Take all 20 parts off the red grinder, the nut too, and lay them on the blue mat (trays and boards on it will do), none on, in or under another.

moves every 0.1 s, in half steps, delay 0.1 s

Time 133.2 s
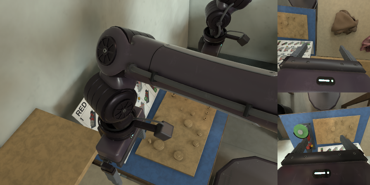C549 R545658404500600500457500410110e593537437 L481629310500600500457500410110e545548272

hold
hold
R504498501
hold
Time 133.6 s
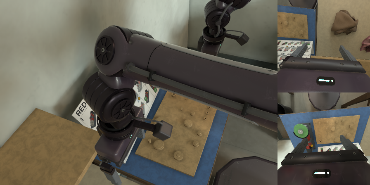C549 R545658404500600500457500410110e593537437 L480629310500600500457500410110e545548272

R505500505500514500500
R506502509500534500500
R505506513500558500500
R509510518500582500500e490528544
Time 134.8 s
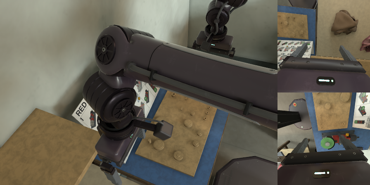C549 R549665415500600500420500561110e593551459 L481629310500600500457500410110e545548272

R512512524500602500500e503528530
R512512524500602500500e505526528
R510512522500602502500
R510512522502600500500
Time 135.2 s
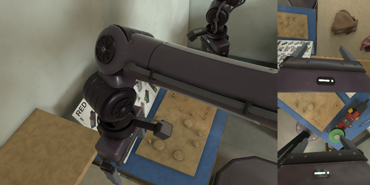C549 R551668420500600499486500599110e595557466 L481629310500600500457500410110e545548272

R510512522500600500500
R510512522500602500500e510524522
R512512522500602500500e509522518
R510512524502602500500e509524520
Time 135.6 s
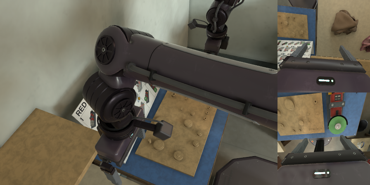C549 R552671425500600500559500580110e597562471 L481629310500600500457500410110e545548272

R512512522500600500500e511526520
R510510522500600500500e514524521
R510510522500602500500e511524518
R510512522500602500500e510524516
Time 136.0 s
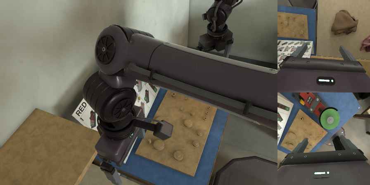C549 R554673430500600500599500516110e601568476 L481629310500600500457500410110e546548272

R512514524500602500500e512526516
R512512524500600500500
R510512522502602500500
R510512522500602500500
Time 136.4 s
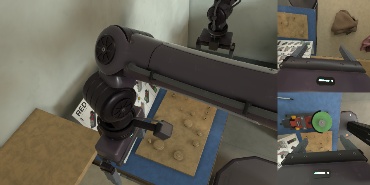C549 R556676435500600500581500442110e604574480 L481629310500600500457500410110e545548272

R510512522500600500500e513520511
R510512522500602500500e513516509
R510510522500600500500e515518511
R510510522500596500500e517520512
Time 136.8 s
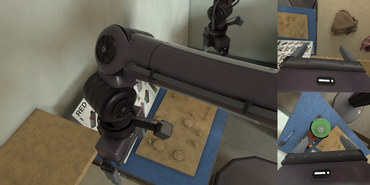C549 R557679440500600500518500402110e609578483 L481629310500600500457500410110e545548272

R509510518500582500500e513518509
R507508513500562500500e508512506
R506504507500538500500
hold
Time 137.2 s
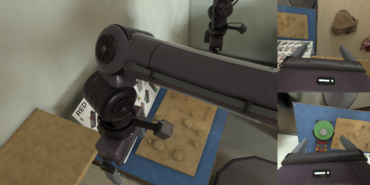C549 R558681443500600499470500405110e611581485 L481629310500600500457500410110e545548272

R502498501
hold
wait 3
R504498499
hold
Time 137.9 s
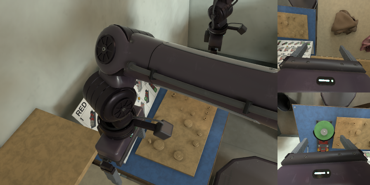C549 R559681443500600499469500405110e611581485 L481629310500600500457500410110e545548272

hold
R504502499500502502460
R504522499500506502460
R502546500502510500460
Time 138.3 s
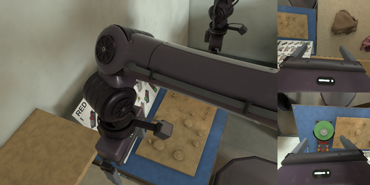C549 R559683443499600500467500406110e611582485 L481629310500600500457500410110e545548272

R502560501502512500500e479542499
R502562500500512500500e488550503
R502554500498508500460
R502542500500504502460
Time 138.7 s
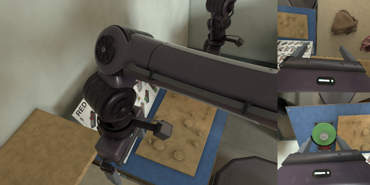C549 R559696443501600500460500408070e608591485 L480629310500600500457500410110e545548272

R504530499500500502473e496528501 Le495500505
R504518499e503530503
R502508501e500516502
hold
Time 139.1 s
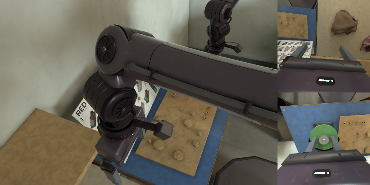C549 R559701443500600500460500408043e608596485 L481629310500600500457500410110e546548272

hold
R502500500
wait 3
R502498501500500500460
R502498501500500500460
R502498500500502500460
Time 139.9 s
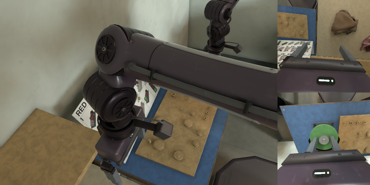C549 R559701443500600500460500408043e608595485 L481629310500600500457500410110e545548272

hold
R504500499500500500465
hold
R502500501500472500500 L505500505500512500500
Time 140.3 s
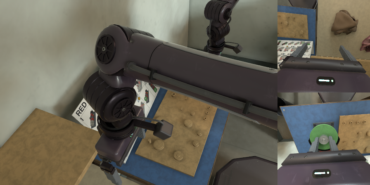C549 R559701443500600500459500409033e608596485 L481629310500600500457500410110e545548272

R502500500500426500500 L512504514500532500500e501488514
R502500500500396500500 L520510524500558500500e502484516
R502500501500386500500 L527516532500584500500e502486516
R502500500498384500500 L529520540500602500500e498490517
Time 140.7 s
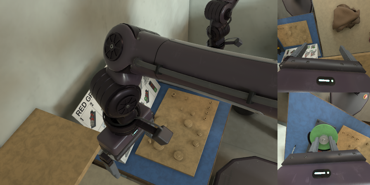C549 R558701443500600500527500404033e606593485 L484631315500600500424500435110e547545274

R502500501500382500500e495498497 L532522544500610500500e490500511
R502500500500382500500 L534522545500614500500e484506504
R504500499500382500500e498504499 L534524545500616500500e482512502
R504500499500382500500 L532524546502616500500e484508508
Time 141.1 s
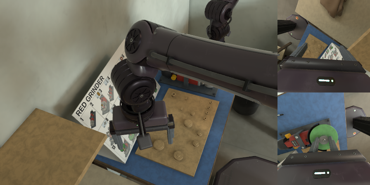C549 R558701443500600500592501460032e606592484 L491637325500600499401500516110e545546275

R504500499500384498500e498502499 L534524543502616500500e480510509
R504500499500384498500e498508500 L534522543500616500500e479508514
R506500499500384498500 L534522545500616500500e475510517
R506500499500384498500e498502499 L534522545500616500500e476510518
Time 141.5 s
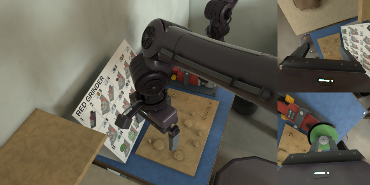C549 R558701443499600500589501546032e606592484 L497642335500600499451501587110e541548277

R506500499500384498500 L534522543502616500500e477508522
R506500500500384498500e495498497 L534524543502616500500e473510523
R506500500502384500500e498506500 L534522543500616500500e469514524
R506500500502384500500 L532522544500616500500e468518527
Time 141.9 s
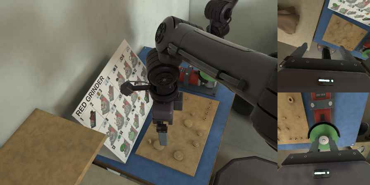C549 R558700443499600500522500598032e606592484 L504648344500600499536501593110e535550281

R506500500501384498500e496502499 L534524545502616500500e468518529
R507500502501384498500 L534524545502616500500e469520531
R505500503501384498500e498502499 L532522546500616500500e468520535
R505500503502382500500e498508500 L532522544500612500500e470518538
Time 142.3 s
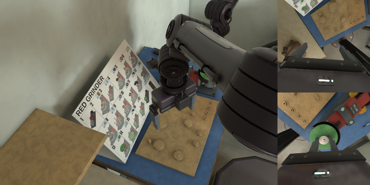C549 R558700443500600500438500579032e606592484 L511653354500600499595500530110e529554287

R505500503500384500500 L531520542502608500500e480506542
R504500501500384500500e493498498 L527518534502590500500e485504537
R504500501502384500500e493502498 L521512526500566500500e483514529
R502500501502410500500 L512506516500540500500e488514517
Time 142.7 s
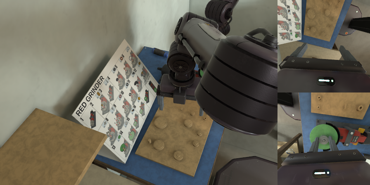C549 R558700443499600500400499502032e606592484 L516657362500600499593500463110e525556295

R502500501501456498500 L505502505500516500500
hold
hold
hold
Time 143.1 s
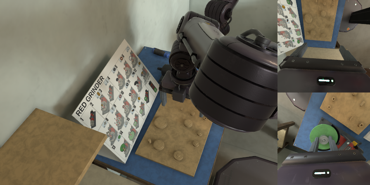C549 R558700443500600500402500482032e606591484 L517658363500600499590500457110e525556295

hold
hold
L504498499
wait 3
R504500501500500500511
hold
hold
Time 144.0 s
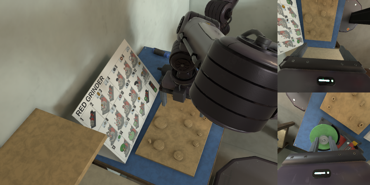C549 R558700443499600499402499483032e606591484 L517658363500600499590500457110e525556295

hold
hold
hold
hold
hold
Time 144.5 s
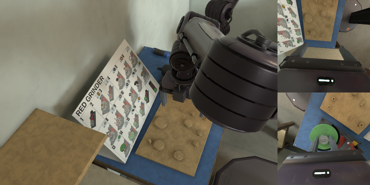C549 R559701443500600500402500483043e606591484 L517658363500600499590500457110e525556295

hold
hold
R500498498500526500500 L504502499507500496500
R500498498500574500500 L505508503518500491500
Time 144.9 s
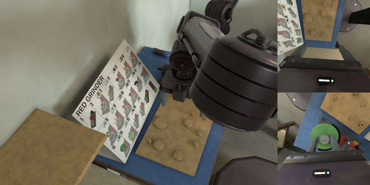C549 R559701443500600500400500490043e606592484 L517658363501600501590500457110e525557294

R501498498502606500500 L505512503526500489500
R501498498502614500500 L505514503528500489500
R501498498500616502500 L505514505530500486500
R502498500500616502500e504514501 L506514507531500484500
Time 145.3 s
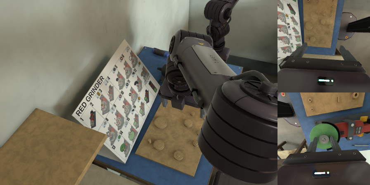C549 R559700443500600500426500568043e608596485 L518661364510597522590500457110e526565280

R502500500500616500500 L506512509533500485500e513542447
R502500500500616500500 L506514507533500485500e516536450
R502498500500616500500 L506512507533500483500e516534457
R502498500500616500500 L506512507533500483500e514534466
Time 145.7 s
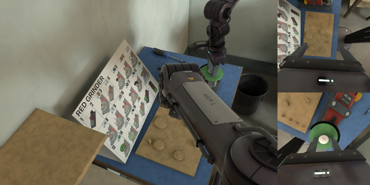C549 R559700443500600500506500600043e610599486 L519664366522587545590500457110e529574269

R502500501500616500500 L506512507533500485500e512528474
R502500500500616502500 L506510507533500485500e510524481
R502500500500616500500 L506508507533500485500e505524488
R502498500500616500500 L503510505533500485500e501522489
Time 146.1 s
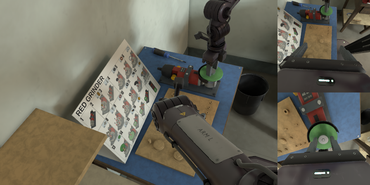C549 R559700443500600500581500559043e611602486 L519667368531570565590500457110e532580263

R502498500500616500500 L505510505533500483500e494522501
R502500500500616500500 L505508505533500483500e489522507
R502500500500616500500 L503508503532498486500e486522510
R502498500500616500500 L503508503532498486500e478522520
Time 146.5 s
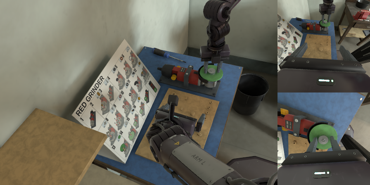C549 R558700443500600500597500474043e612605486 L520669369538548579590500457110e531584263

R502500501500612500500 L505508503530500486500e462508545
R502500501500606500500e496500499 L504504501520500491500e460492553
R502498501500590500500 L504498499509500496500
R502498500500550500500
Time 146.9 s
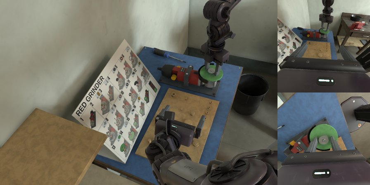C549 R558700443500600500551500414043e613606486 L520670369541532585590499457110e525584271

hold
hold
L502498501
hold
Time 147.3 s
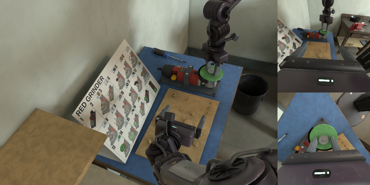C549 R559700443500600500545500411043e613606486 L520670369541532585590500457110e525584271

hold
L502498500
hold
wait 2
L501498498e496498507
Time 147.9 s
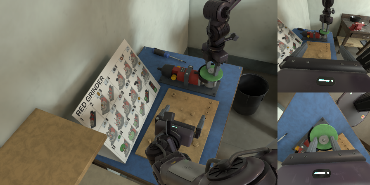C549 R558700443500600500545500411043e613606486 L520670369541532585590500457110e525584271

Re494492500 L498498492
L495498487498498500500
L491496480498496500500
L489494474498494500500
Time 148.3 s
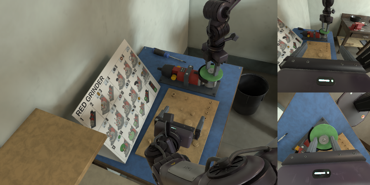C549 R558700443500600500545500411043e612605486 L519670367540533586591499458110e526583270

L485494467496494501500
L484494463496494499500e513490486
L483494459498492499500e516490483
R502500501 L485492456498492499500
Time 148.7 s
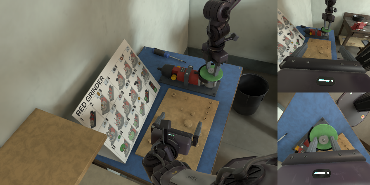C549 R558700443500600500545500411043e612605486 L515669360537535586592498462110e529581266

L486490454497490497500
L484490452500490498500
L480492453500488500500
L480494453500486500500e533510467
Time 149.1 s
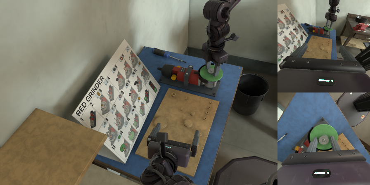C549 R559700443500600500545500411043e612605486 L510668349530535589595496470110e536579259

L483494457502486500500e538516464
L488494462506488499500e533520469
L494496468508490498500e531522474
L498500474507490496500e531530474
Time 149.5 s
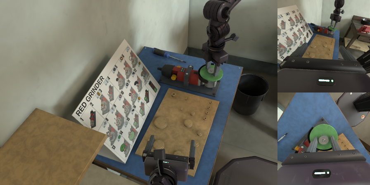C549 R559700443500600500545500411043e612605486 L506667340521532592598496480110e544583252

L499502482509490496500e531534476
L501504489512492499500e526542479
L503510497512494499500e519546485
L506512507512494497500e516548490
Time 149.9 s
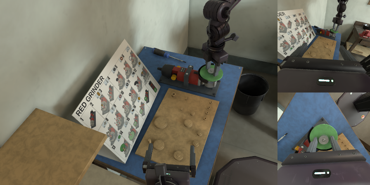C549 R558700443500600500545500411043e612605486 L505668336515525596599495486110e549591247

L508512515512496497500e511548493
L510510524512500499500
L514510532512504499500
L518508539514506497500e493548506
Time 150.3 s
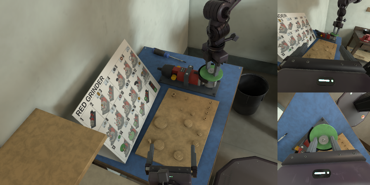C549 R558700443500600500545500411043e612605486 L507671340514516598599495487110e551601247

L519506543512508497500e485544514
L521504552512510499500e478544520
L521504552510512499500e476536520
L522502546508512500500e475530523
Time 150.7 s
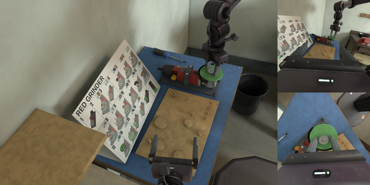C549 R558700443500600500545500411043e612605486 L510673349520506598598494480110e547610250

L521500544508512500500e475526523
L521500542506512500500e475522523
L520498540505514503500e475518523
L519498536503514503500e475514523
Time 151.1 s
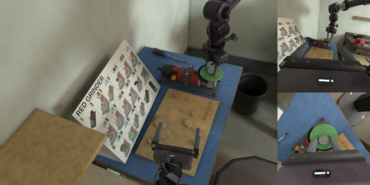C549 R559701443500600500545500411043e612605486 L515673359530501595595496470110e542614255

L518498532502512501500e475508523
L515496527502510501500
L514498523501510504500
L513498517501508504500
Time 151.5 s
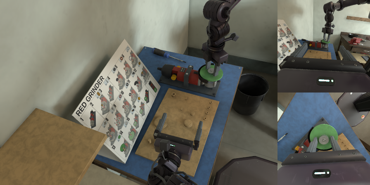C549 R558700443500600500545500411043e612605486 L518673366538499592592498462110e538616259

L510498514500506502500
L509498510499506502500
L506498507e486496512
L505498503500502500500
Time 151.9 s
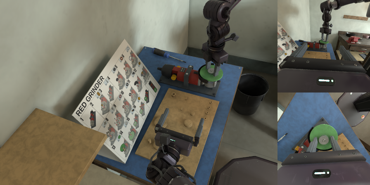C549 R559700443500600500545500411043e612605486 L519673369543500590590500457110e536616261

L502498501
hold
hold
R502498500500550500500
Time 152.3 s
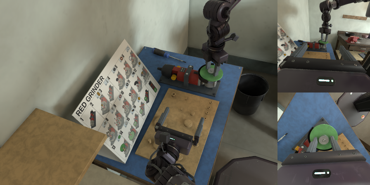C549 R559700443500600500545500411043e612605486 L519673369543500590590500457110e535616261

R502498500500598500500
R502500500500614500500e493500498
R500500500500608500500
R500498500500568500500e496498499
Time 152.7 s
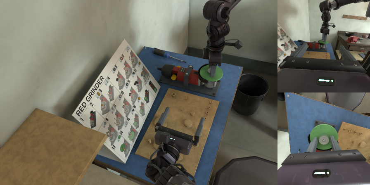C549 R558700443500600500469500405043e612606486 L520673369543500590590500457110e535616261

R504500499500524500500
hold
hold
R502498500500500500460
R502498500500500500460
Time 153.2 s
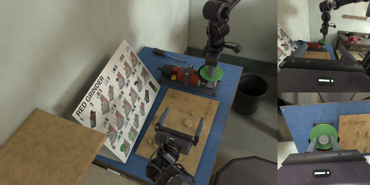C549 R558700443500600500459500409043e612606486 L519673369543500590590500457110e535615261

R500498500500500500460
hold
hold
hold
hold
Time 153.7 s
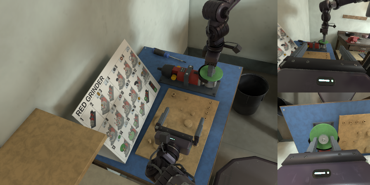C549 R558700443501600500459500409043e612606486 L519673369543500590590500457110e535615261

hold
R504500501500500500466
hold
R504500499500492500500
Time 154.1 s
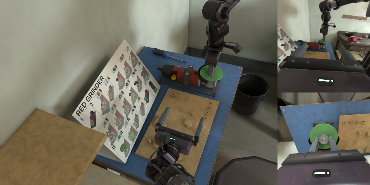C549 R558700443500600500459500409033e612606486 L519673369543500590590500457110e535615261

R502500500498450500500
R502500501498406500500
R502500501500386500500e492486500
R502500500500384502500
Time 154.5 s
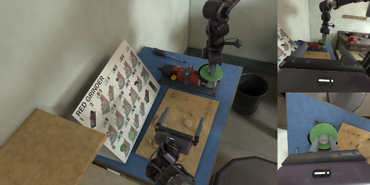C549 R558700443500600500517500401033e612604486 L520673369543500590590500457110e535616261

R502500500500384500500
R502500501500384500500e489482499
R502500501500384500500
R502500501500384502500
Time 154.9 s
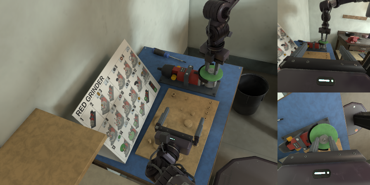C549 R558700443500600500581500441033e610602486 L519673369543500590590500457110e535616261

R502500501500384502500
R502500501500384500500e489480499
R502500500500384500500
R502500500500384500500
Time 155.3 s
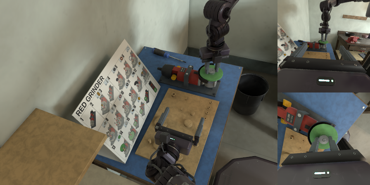C549 R558700443500600500593500536033e609597485 L519673369543500590590500457110e535616261

R502500500500384502500
R502500501500384502500e489484497
R502500501500382500500
R502500501500384500500
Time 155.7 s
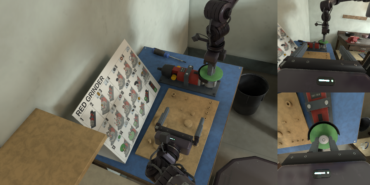C549 R558700443500600500531500595033e607594485 L519673369543500590590500457110e535615261

R502500501500384500500e488480495
R502500500500384500500e493492498
R502500500500384500500
R502500501498384500500
